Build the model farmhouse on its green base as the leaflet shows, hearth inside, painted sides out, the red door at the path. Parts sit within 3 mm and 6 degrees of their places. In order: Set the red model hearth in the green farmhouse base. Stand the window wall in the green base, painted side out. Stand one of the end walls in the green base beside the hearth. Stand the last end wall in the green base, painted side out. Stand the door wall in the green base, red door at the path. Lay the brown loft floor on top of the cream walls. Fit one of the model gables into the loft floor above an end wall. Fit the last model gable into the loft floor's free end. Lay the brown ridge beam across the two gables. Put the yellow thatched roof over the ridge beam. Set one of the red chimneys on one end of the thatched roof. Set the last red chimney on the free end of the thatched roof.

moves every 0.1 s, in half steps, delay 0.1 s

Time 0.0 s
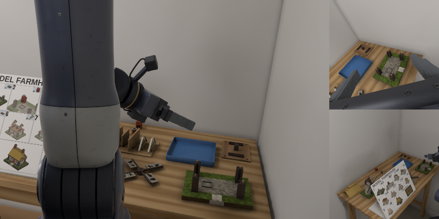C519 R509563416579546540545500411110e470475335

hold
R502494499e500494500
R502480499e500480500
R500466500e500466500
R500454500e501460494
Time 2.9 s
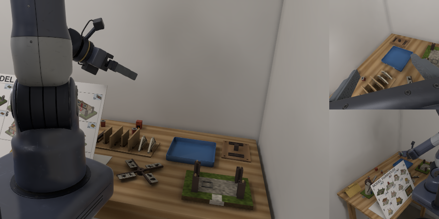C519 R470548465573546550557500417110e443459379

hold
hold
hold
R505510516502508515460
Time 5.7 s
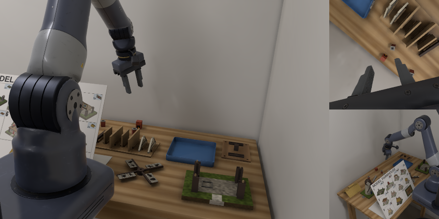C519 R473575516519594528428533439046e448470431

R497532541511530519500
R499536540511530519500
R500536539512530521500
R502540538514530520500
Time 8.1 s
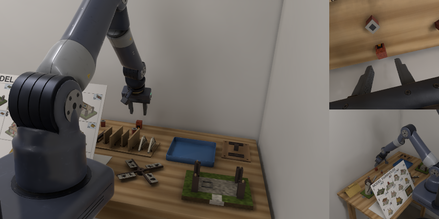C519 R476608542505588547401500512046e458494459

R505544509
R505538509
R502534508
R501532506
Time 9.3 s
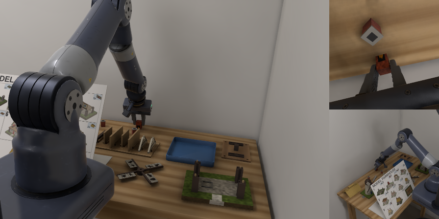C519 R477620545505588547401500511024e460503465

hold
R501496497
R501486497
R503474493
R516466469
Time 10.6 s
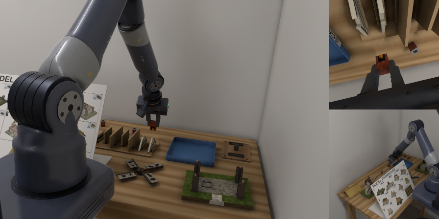C519 R494608513506588548401499513023e470485445

R549482403
R551480402500502500500
R550480405
R550480405
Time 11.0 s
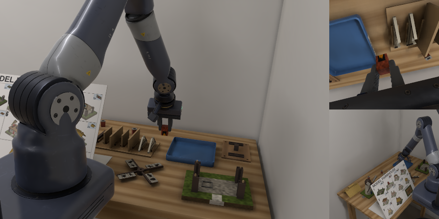C519 R505604492506588547401500514023e475478433

R550482405
R548482406498502501500
R550480405
R549480403
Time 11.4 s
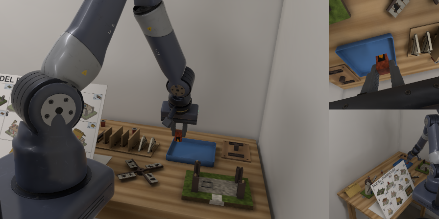C519 R516600472507588547401499515023e480474419

R549482407499502498500
R551484406
R549490407
R545514415498502501500
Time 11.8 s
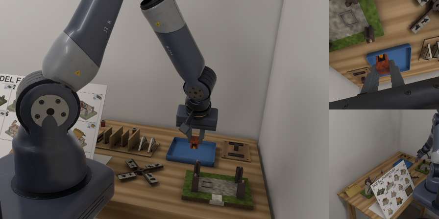C519 R527596451507588547401500516023e483471406

R538540428
R524556455
R509556480
R502536496
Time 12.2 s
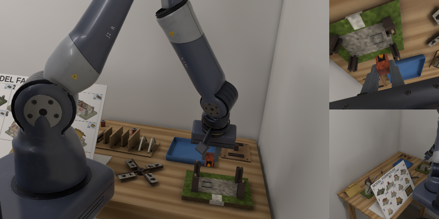C519 R535603435507588546401499517023e492476400

hold
hold
hold
hold
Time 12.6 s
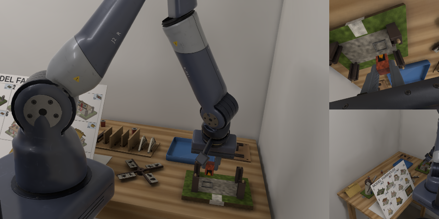C519 R535607435507588546401500517023e496479400

hold
R498500501
R498500504
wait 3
R499518494
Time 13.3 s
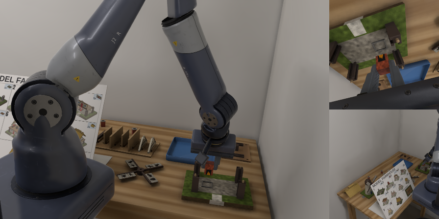C519 R535607435507588546401500517023e496479401

R497534488501500497500
R497534490
R497524495
R499518498
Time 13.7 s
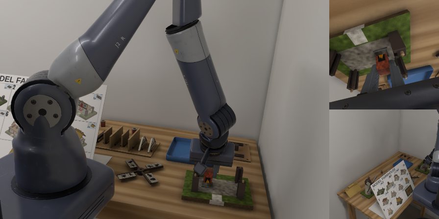C519 R535614434508588546401501517023e501483401

R499514498
hold
hold
R498502501498500501510
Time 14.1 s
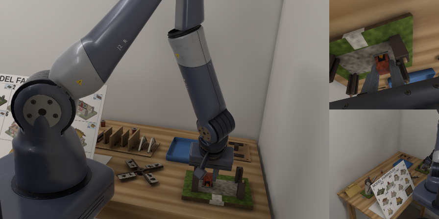C519 R535616434509588547401501517023e502484401

hold
R500500500
hold
hold
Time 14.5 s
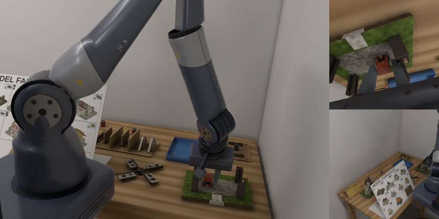C519 R535616434508588546401500517033e502485401

hold
R497478499
R497456502
R487440513
R474438530498500501500
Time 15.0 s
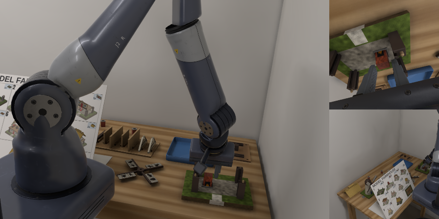C519 R534610434508588546401501517033e496479401

R454454551496502500500
R438474572494504501493
R431490579494504501500
R431498579494502501500
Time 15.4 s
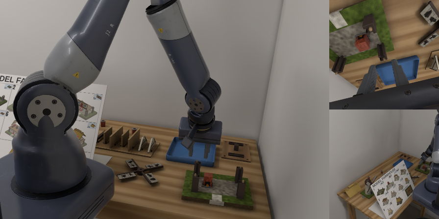C519 R526602444509590543402501519029e486473406

R431502579494502501500
R429502580494504501500
R431500579495504503500
R431500579497502502500
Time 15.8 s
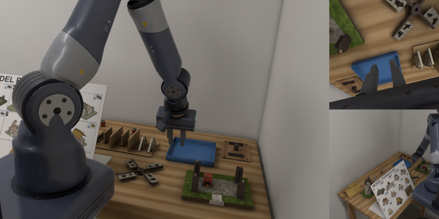C519 R510602462509592538402501521026e476471417

R432500578497502502500
R430500582495504503500
R432500581495504503500
R431500579495504503500
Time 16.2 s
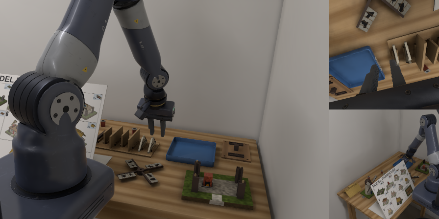C519 R495602480509594534403501523026e468472428

R435502574495504503500
R441504568495504503500
R455510553497502502500
R468514536498502501500
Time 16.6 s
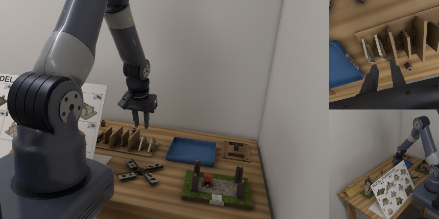C519 R481603496508595529403500525026e460475437

R484510516
R496502505
hold
hold
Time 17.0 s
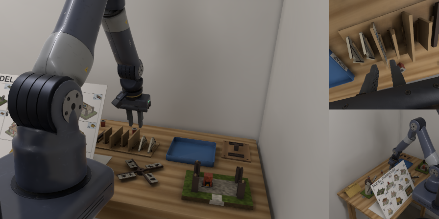C519 R477605501508596528404500526026e458478441

hold
hold
R502498496
hold
hold
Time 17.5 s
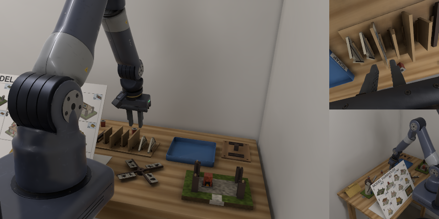C519 R477605501508596528404500526026e458478441

hold
R501514502
R502530503500498500500
R503538505
R503536505
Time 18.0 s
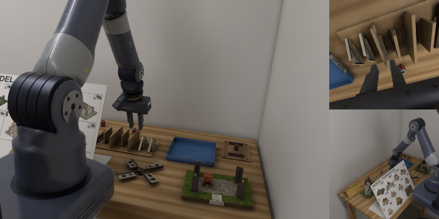C519 R477608502508596528403500526026e459480444

R502534503
R501530502
R500520500
hold
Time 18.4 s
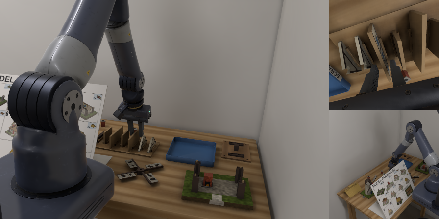C519 R477617503508596528403500525026e461485450

hold
hold
R501498497500500500474
hold
hold
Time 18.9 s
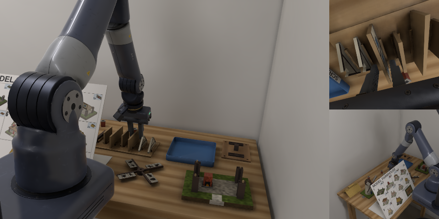C519 R477617503508596528403500525021e461485450

hold
hold
hold
R500488500
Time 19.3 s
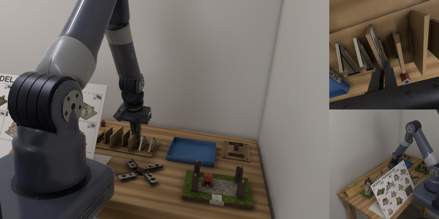C519 R477617503508596528403500525005e461485450

R500472500
R506452494502504499500
R518436483500510500500
R533438469500518500500
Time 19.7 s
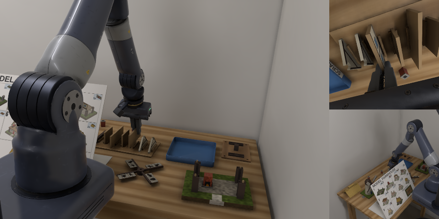C519 R478611503508595529404500527005e460482446

R550454456500528500500
R560472448498536501500
R563484446498538501500
R561490447498536501500
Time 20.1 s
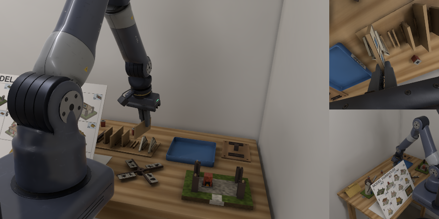C519 R489601493514596526412500548005e462474434

R563490446498536501500
R563490446500536500500
R560490445499536498500
R560490445497536499500
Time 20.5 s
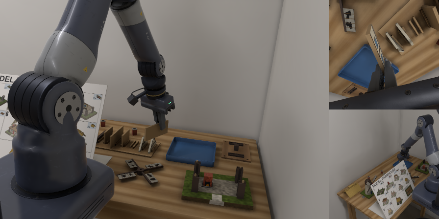C519 R503599481520596521429499570005e467472428

R560490445498536501500
R560490445500536500500
R561490447500536500500
R561490447498536501500
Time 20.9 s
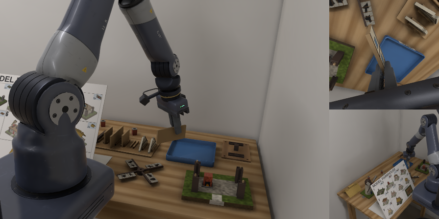C519 R516597469524596514450499587005e471471423

R560490445498536501500
R560490445500538500500
R560490445500538500500
R559490446498536501500
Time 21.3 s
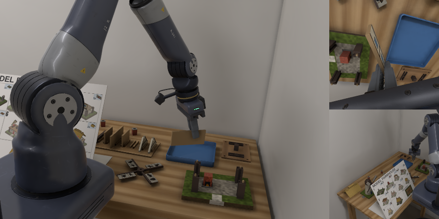C519 R528595459526596508473499596005e475472420

R559490446500536500500
R559494446500536500500
R557500447501534502500
R549512457501528502500
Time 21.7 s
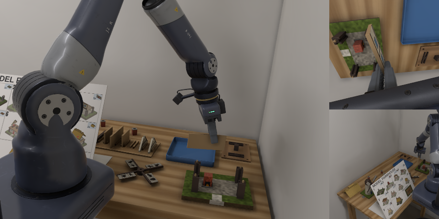C519 R541594447526597501501499600005e480473416

R529526471498518501500
R514526485497510499500
R506512494
hold
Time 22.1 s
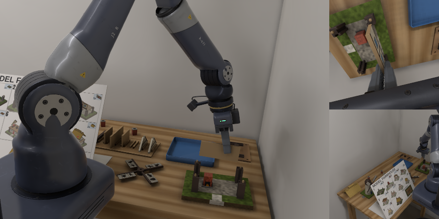C519 R549598440525597496516500599005e487476415

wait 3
R498500501
R497500502
hold
hold
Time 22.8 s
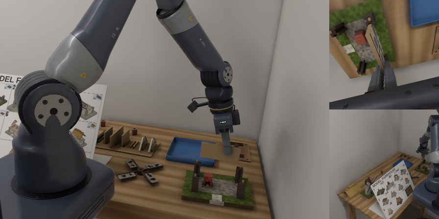C519 R549598440525597496516500599005e487477416

R499498498
hold
R501504497
R501516495
R501522495
R500518496
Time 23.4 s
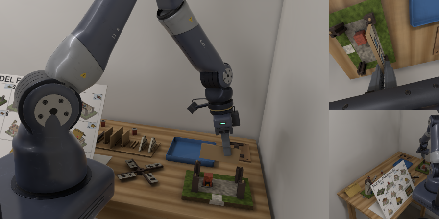C519 R549600440525597496516500599005e488477416

R501512497
R503508498
R503510498
R500514500499502498500
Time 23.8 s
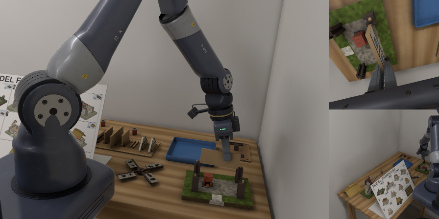C519 R549603439525597496516500599005e490479417

R500512500
R499506498
hold
hold
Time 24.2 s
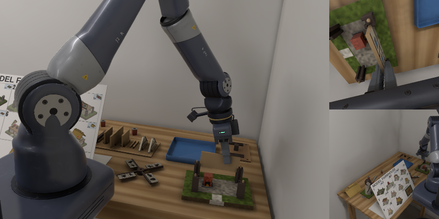C519 R549606439526597496517500599005e491480418

R499512498498500497500
R499526498499500494500
R499534498500500496500
R499534498
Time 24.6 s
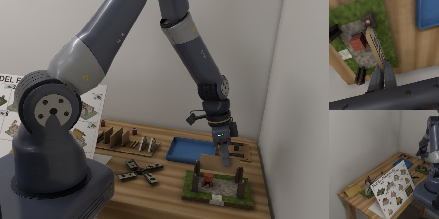C519 R549609439529596495516500599005e493483419

R499528498
R501520497500500500514
hold
R499502498
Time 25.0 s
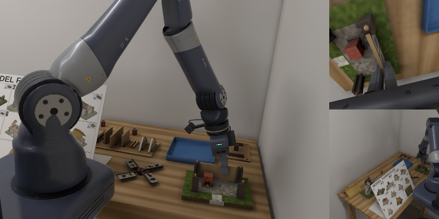C519 R549615439529596495516500599010e496485421

hold
hold
hold
R500476500
R498456504500498500500
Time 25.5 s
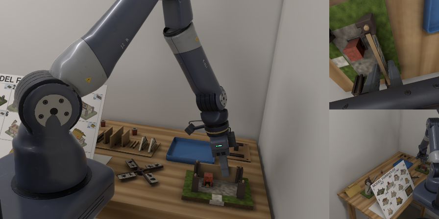C519 R549615439529596495516500599019e496485421

R481452523500490500500
R464460545500480500500
R453472565500470500500
R446486574500464500507
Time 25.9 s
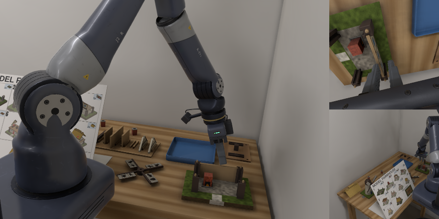C519 R546606445529596498509500600019e489480420

R441494580499462503500
R440496578499464503500
R440496578501464502500
R439498576501464502500
